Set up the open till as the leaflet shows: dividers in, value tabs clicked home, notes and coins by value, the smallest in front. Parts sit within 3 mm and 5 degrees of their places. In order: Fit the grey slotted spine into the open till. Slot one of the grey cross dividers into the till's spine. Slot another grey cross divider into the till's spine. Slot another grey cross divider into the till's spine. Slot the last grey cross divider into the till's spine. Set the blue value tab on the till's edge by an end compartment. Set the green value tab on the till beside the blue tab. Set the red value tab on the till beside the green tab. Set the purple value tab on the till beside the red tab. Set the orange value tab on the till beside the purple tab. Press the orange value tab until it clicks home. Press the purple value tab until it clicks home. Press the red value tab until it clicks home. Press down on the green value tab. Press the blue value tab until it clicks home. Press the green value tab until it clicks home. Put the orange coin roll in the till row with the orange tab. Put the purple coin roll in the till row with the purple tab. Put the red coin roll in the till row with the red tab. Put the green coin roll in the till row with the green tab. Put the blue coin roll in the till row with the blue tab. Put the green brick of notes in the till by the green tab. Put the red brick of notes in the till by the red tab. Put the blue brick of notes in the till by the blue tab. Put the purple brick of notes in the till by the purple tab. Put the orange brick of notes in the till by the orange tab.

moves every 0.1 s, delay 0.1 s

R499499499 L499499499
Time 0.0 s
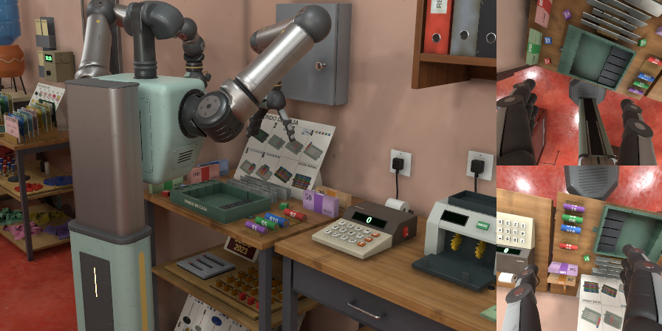C515 R520606729500600501417500556126t500425645i523574647m500574647r477574647e543517658 L453597773499600499583500445126t500576645i523426647m500426647r477426647e380511762

R503504500500498500500t500503500i500496500m500496500r500496500
R508512503500494500500t500507500i500493500m500493500r500493500
R515522505500489500500t500510500i500490500m500490500r500490500
R520530507500483500500t500510500i500490500m500490500r500490500
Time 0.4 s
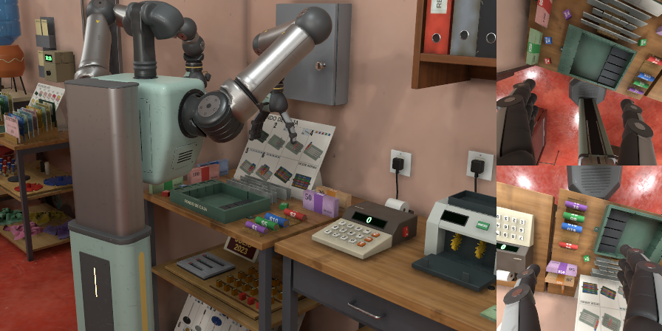C515 R522610730500600501414500550121t500430646i523568647m500568647r477568647e543518659 L453597773499600499583500445126t500576645i523426647m500426647r477426647e380511762

R520529507500483500500t500509499i500490499m500490499r500490499
R515522506501488500500t500507499i500490499m500490499r500490499e510517509
R508513503501493500500t500506500i500489500m500489500r500489500e509515506
R503504500t500506500i500489500m500489500r500489500
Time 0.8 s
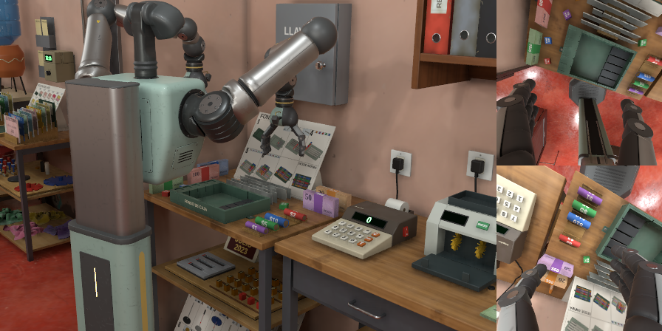C515 R530621733499600500405499531097t500440645i523555646m500555646r477555646e547525663 L453597773499600499583500445126t500576645i523426647m500426647r477426647e380511762

Rt500508500i500489500m500489500r500489500
Rt500509500i500489500m500489500r500489500
Rt500509500i500489500m500489500r500489500
Rt500510500i500488500m500488500r500488500
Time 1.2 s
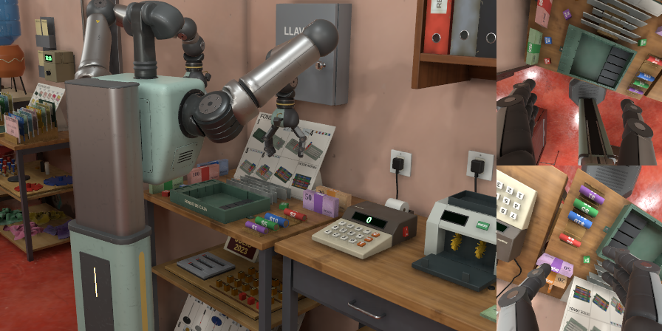C515 R531622733500600501405499530077t500447645i523542646m500542646r477542646e548526663 L453597773499600499583500444126t500576645i523426647m500426647r477426647e379511762

Rt500510500i500488500m500488500r500488500
R498499498t500510500i500488500m500488500r500488500
Rt500510500i500488500m500488500r500488500
Rt500510500i500488500m500488500r500488500
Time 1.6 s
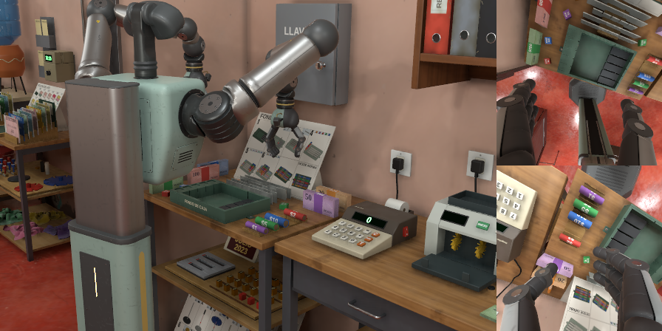C515 R531622733500600501405499530055t500457645i523530647m500530647r477530647e548526663 L453597773499600499583500444126t500576645i523426647m500426647r477426647e379511762

Rt500511500i500488500m500488500r500488500
Rt500512500i500489500m500489500r500489500
Rt500512500i500495500m500495500r500495500
Rt500513500i500496500m500496500r500496500
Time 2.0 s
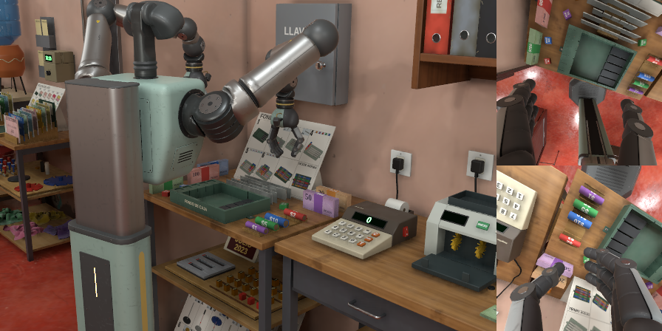C515 R530622733500600501405499530027t500470646i523515647m500515647r477515647e548526663 L453597773499600499583500444126t500576645i523426647m500426647r477426647e379511762

Rt500513500
Ri500499500m500499500r500499500
Rt500509496i500494498m500494498r500494498 B500500502
Rt500503499i500499500m500499500r500499500 B500500512
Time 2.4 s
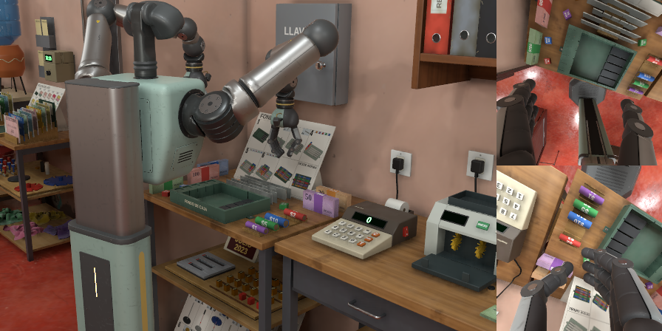C515 R530622733500600501405499530013t500482646i523512647m500512647r477512647e548526663 L453597773499600499583500444126t500576645i523426647m500426647r477426647e379511762

Rt500502500 B500501527
Rt500507498i500498499m500498499r500498499 B499501542
Rt500499501i500501500m500501500r500501500 B499502553
Rt500499500 B499502563
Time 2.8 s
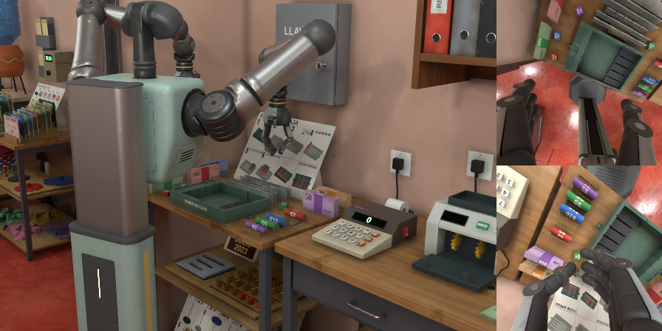C515 R522622743499600501402499521004t500488644i523510646m500510646r477510646e547526672 L442597775499600499588501453126t500576645i523426647m500426647r477426647e371511758

Rt500499501 B499502567
Rt500500501 B498502568
R500499499 B498502567
B499502560
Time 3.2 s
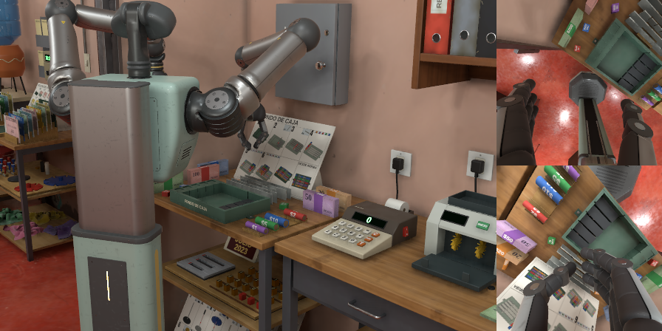C515 R501622762499600500400499500007t500486645i523511646m500511646r477511646e540526697 L415597777499600499596500472126t500576645i523426647m500426647r477426647e351511746

B500502549
B500501535
B499500520
hold
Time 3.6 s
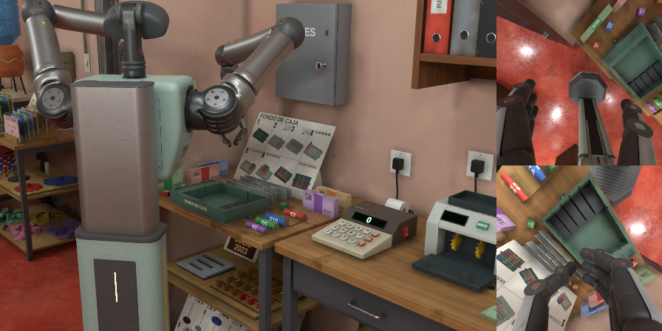C515 R485622771500600500401500487007t500487645i523511646m500511646r477511646e532526714 L398597775500600499599500485126t500576645i523426647m500426647r477426647e337511735

hold
hold
hold
hold
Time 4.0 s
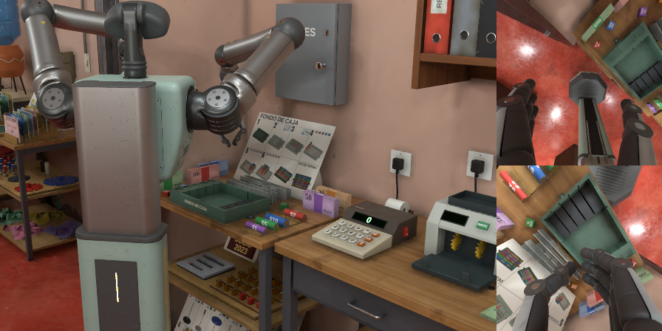C515 R485622771499600501401499487007t500487645i523511646m500511646r477511646e531526716 L398597774499600499599500485126t500576645i523426647m500426647r477426647e336511733

hold
hold
hold
R505507504500498500500 L498511494500497500500
R511516511500494501500 L495525488500494500500
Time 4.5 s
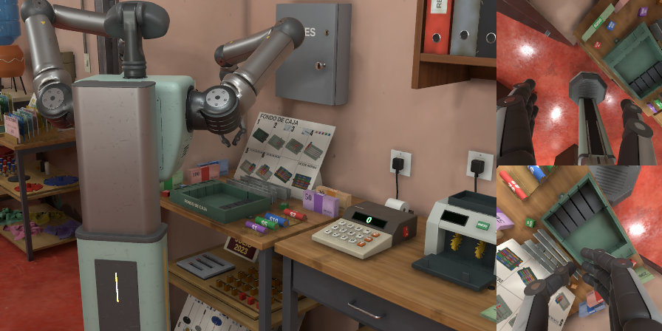C515 R485622771499600500401499487007t500487645i523511646m500511646r477511646e531526715 L398597774499600499599500485126t500576645i523426647m500426647r477426647e336511733

R517526519500488502500e505523514 L492540482500491500500
R523533525500483502500e506530518 L489550477500489500500
R526538528499478502500e504535521 L488556474500488499500
R527540529499474502500e501538522 L487558473500487499500
